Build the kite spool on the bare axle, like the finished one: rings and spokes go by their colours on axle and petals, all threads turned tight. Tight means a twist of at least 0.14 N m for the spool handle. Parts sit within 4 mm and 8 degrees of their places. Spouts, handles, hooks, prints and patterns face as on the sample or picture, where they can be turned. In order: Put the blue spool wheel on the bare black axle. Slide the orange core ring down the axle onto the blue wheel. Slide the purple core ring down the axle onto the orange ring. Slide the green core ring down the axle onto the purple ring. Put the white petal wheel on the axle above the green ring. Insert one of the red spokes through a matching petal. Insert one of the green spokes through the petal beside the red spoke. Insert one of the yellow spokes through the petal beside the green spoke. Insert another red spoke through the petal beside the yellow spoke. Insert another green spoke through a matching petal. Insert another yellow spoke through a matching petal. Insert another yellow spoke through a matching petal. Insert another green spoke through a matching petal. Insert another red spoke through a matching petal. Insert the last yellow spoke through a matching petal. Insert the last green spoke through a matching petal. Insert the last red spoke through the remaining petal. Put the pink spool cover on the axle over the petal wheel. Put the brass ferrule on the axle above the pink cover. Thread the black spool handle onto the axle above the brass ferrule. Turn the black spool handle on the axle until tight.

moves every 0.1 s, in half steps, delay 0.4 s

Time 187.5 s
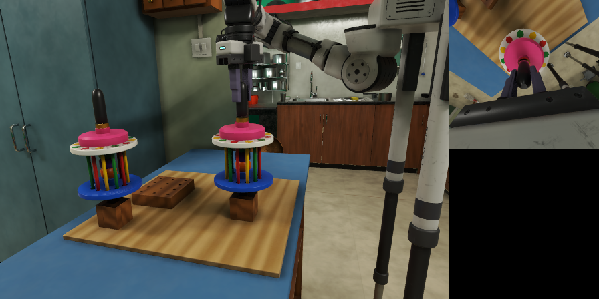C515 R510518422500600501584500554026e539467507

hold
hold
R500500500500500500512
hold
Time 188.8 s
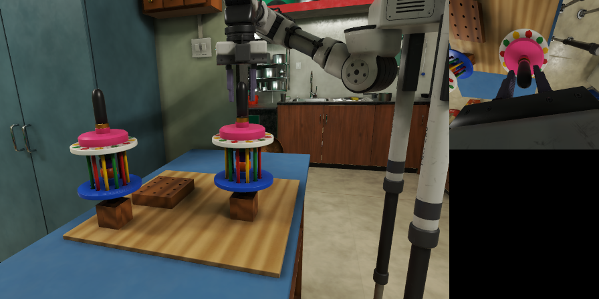C515 R510518422500600501595500531038e539468507

R500500500500396500500e502494500
R500500500500396500500e500496498
R500500500500394500500e500500500
R500500500500394500500e498504500
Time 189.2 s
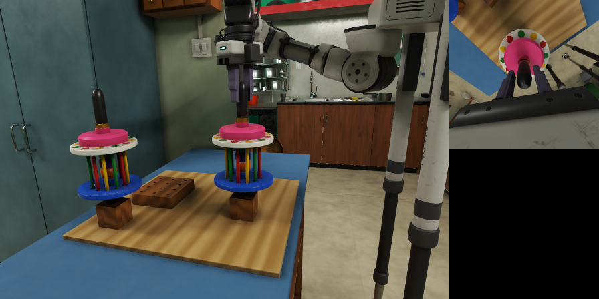C515 R510518423500600501546499589038e535477507

R500500500500396500500e504494502
R500500500500396500500e498504500
R500500500500394500500e500500500
R500500500500394498500e500500500
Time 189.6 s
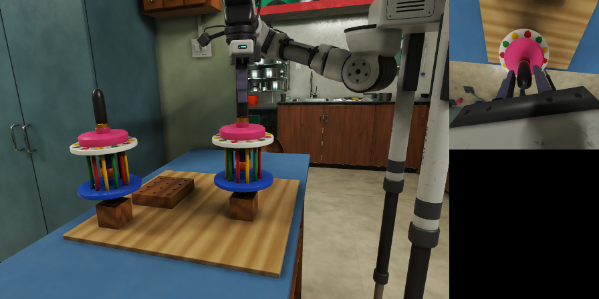C515 R510518423500600501479499598038e535476507

R500500500500396498500e502496500
R500500498500396500500e498504500
R500500500500394500500e500502502
R500500500500394498500e504494502
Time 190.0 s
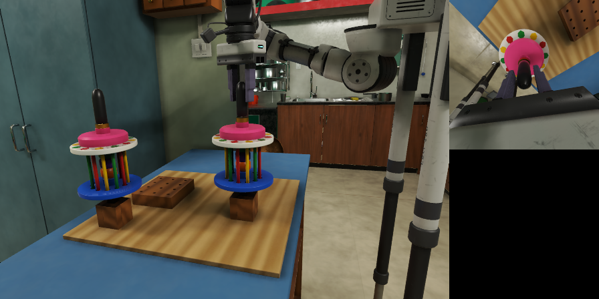C515 R510518423500600502411499546038e535476507

R500500500500394498500e502498502
R500500500500394500500e500502502
R500500500500396500500e498506502
R500500500500396498500e498502500
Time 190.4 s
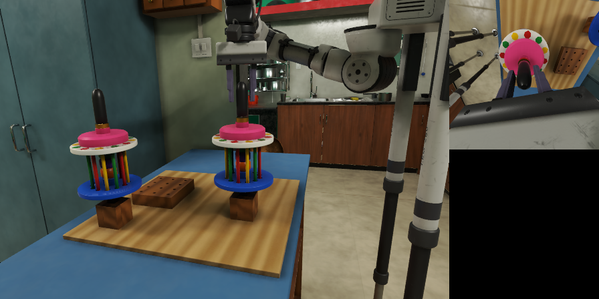C515 R510518423500600501405500469038e535476507

R500500500500394498500e498504500
R500500500500394500500e504494502
R500500500500396500500e498504500
R500500500500402500500e502496500
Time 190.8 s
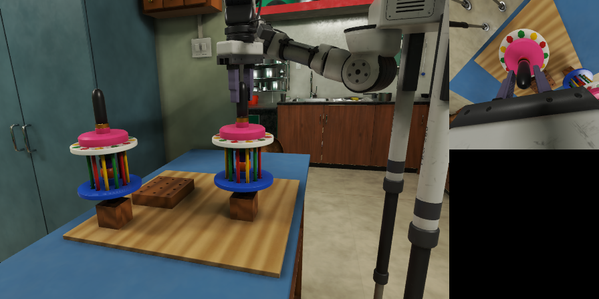C515 R510518423500600501446501416038e534476507

R500502500500438498500e506488500
R500500500500478500500
hold
R500500500500500500462
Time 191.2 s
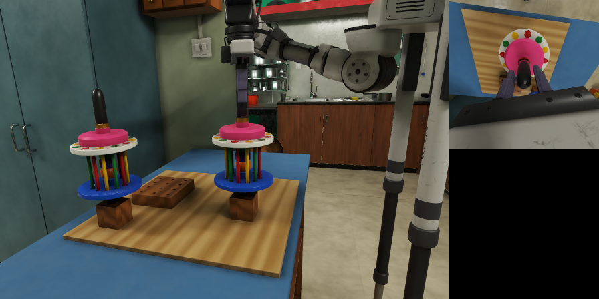C515 R510518423499600501529501404038e535476507

hold
hold
hold
hold
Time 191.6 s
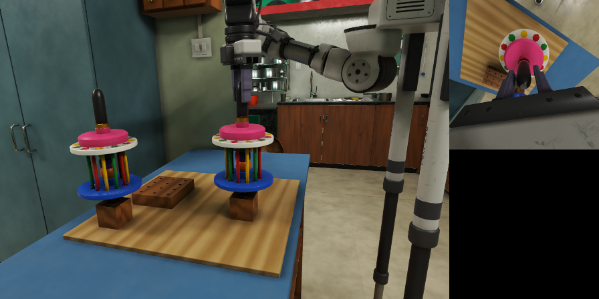C515 R510518423500600501538501408038e535475507

hold
R500500500500508500500
R500500500500544500500
R500500500500584500500
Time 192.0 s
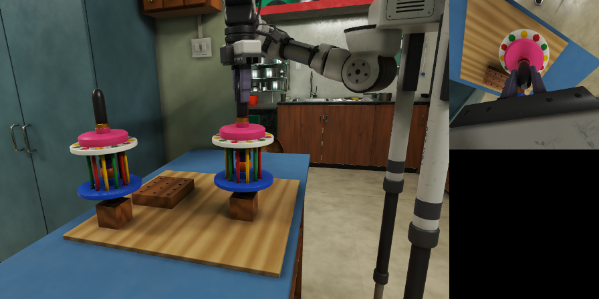C515 R510518423500600501538501408026e535475507

R500500500500602500500
R500500500500604500500e512478498
R500500500500604502500e498502498
R500500500500606502500e500500500
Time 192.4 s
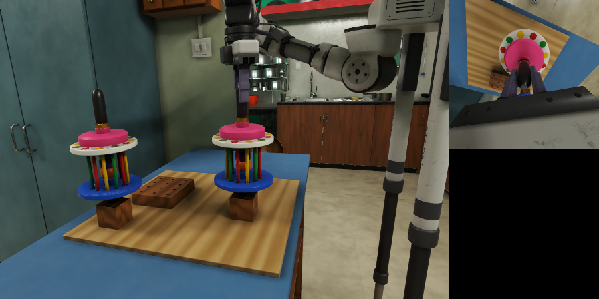C515 R510518423500600501507501400026e537471507

R500500500500606500500e502496498
R500500500500606500500e504492498
R500500500500604502500e498504500
R500500500500604500500e500500500
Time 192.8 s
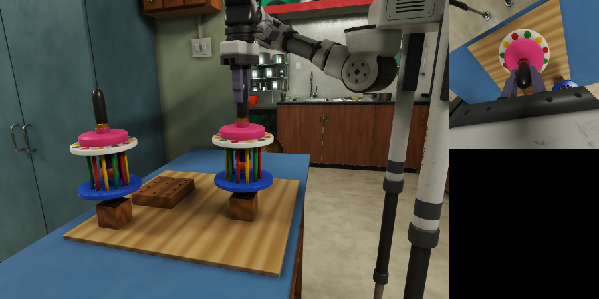C515 R510518423500600501435501424026e539468507

R500500500500606500500e498500498
R500500500502606500500e496502498
R500500500502606500500e500498498
R500500500500606500500e498504500
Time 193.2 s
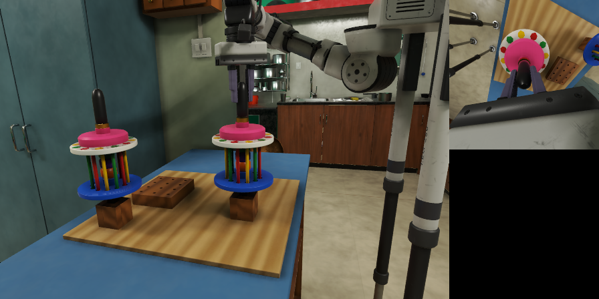C515 R510518423500600501400500492026e539468507

R500500500500606500500e502494498
R500500500502604500500e500494498
R500500500502606500500e500496498
R500500500500606500500e500500498
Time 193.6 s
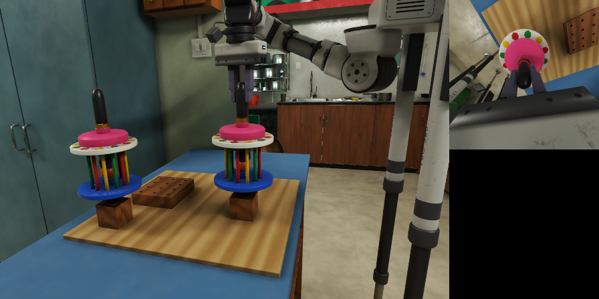C515 R510518423500600501431500572026e539468507

R500500500500606500500e498502500
R500500500502604500500e498498498
R500500500502604500500e496502498
R500500500500606500500e500500500
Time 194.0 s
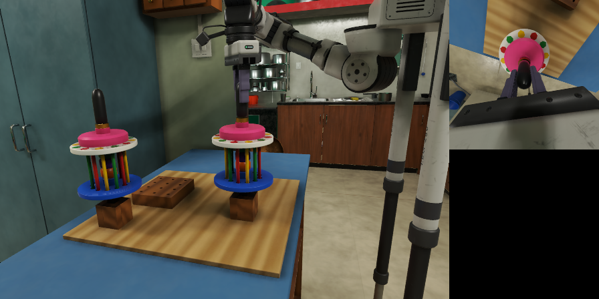C515 R510518423500600501493499600026e539468507

R500500500500606500500e500500500
R500500500500606500500e508484498
R500500500500606500500e508484498
R500500500500598500500e506488498
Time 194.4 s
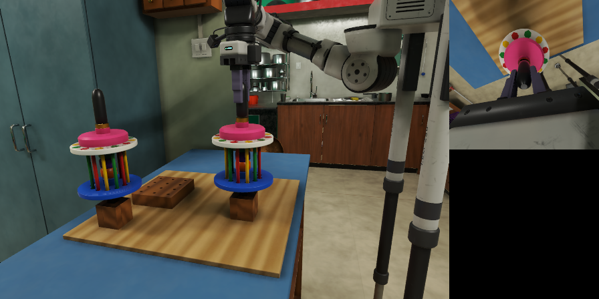C515 R510518423500600501565500576026e539468507

R500500500500562500500
hold
hold
hold
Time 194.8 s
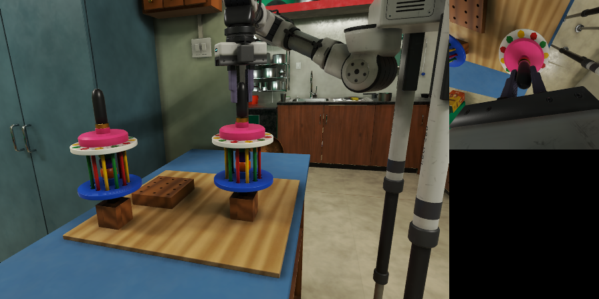C515 R510518423500600501600500509026e540465507

R500500500500500500512
hold
hold
hold
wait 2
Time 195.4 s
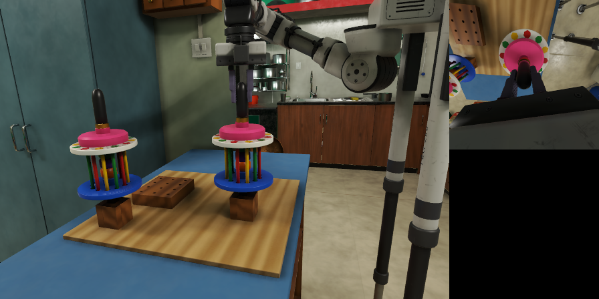C515 R510518423500600501600500499029e541464507

R500500500500476500500
R500500500500434500500e480538503
R500500500500406500500
R500500500500396500500
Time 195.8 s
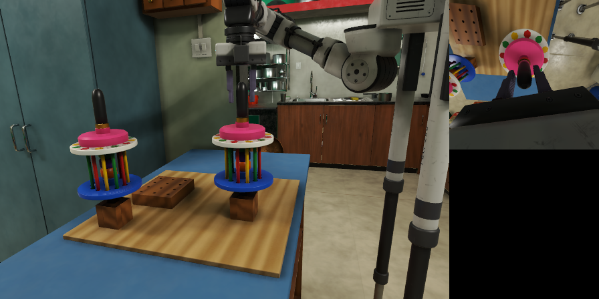C515 R509518423500600501600500499038e541464507

R500500500500394500500
R500500500500394500500e488522498
R500500502502396500500e494510498
R502500500502396500500e500498500
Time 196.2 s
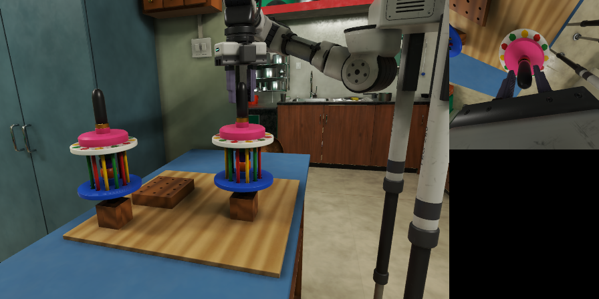C515 R510518423500600501576500565038e536473507

R500500500500394498500e502494500
R500500500500394498500e502494500
R500500500500396500500e500500500
R500500500500396500500e498504500
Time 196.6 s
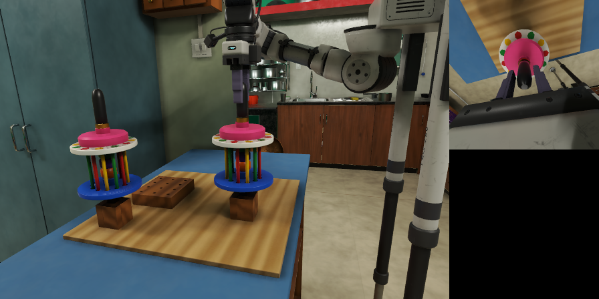C515 R510518423499600501518499598038e535477507

R500500500500394500500e502496500
R500500500500394498500e498504500
R500500500500394498500e500500500
R500500500498394500500e500502498
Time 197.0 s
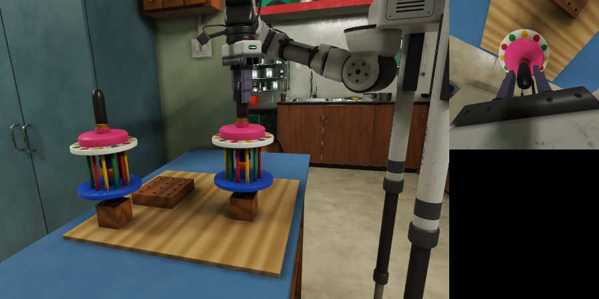C515 R510518423500600502443499582038e535476507

R500500500498396500500e504494500
R500500500500396500500e498504500
R500500500500394500500e500498498
R500502500500394498500e496506498
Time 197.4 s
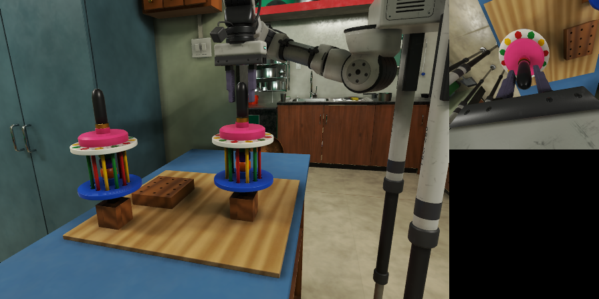C515 R510518423500600501400500508038e535476507

R500500500500394498500e500500500
R500500500500394500500e502496500
R500500500500396500500e502496500
R500500500500396500500e498504500
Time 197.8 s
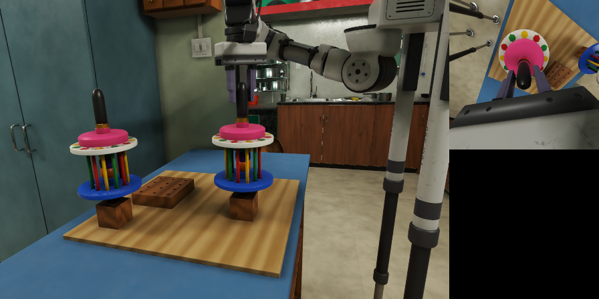C515 R510518423500600501418501443038e534477507

R500500500500394500500e498504500
R500500500500394500500e504492500
R500500500500418498500e504490500
R500500500500460498500
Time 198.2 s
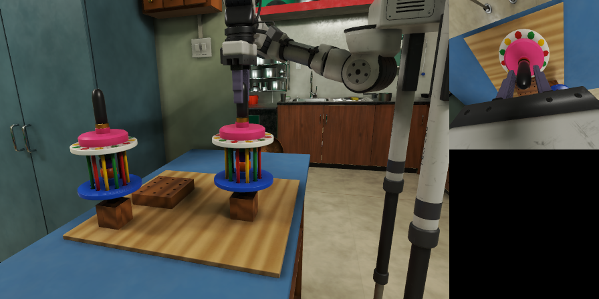C515 R510518423500600501482501402038e535477507

R500500500500490500500
hold
R500500500500500500462
hold
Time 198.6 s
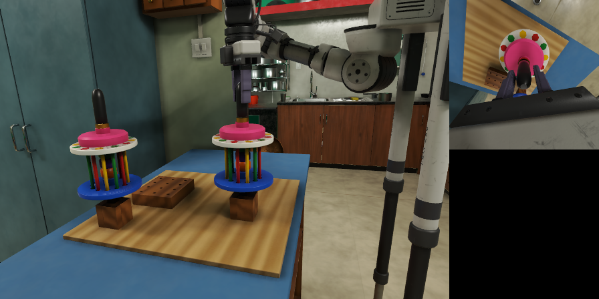C515 R510518423500600501539501408038e535476507

hold
hold
hold
hold
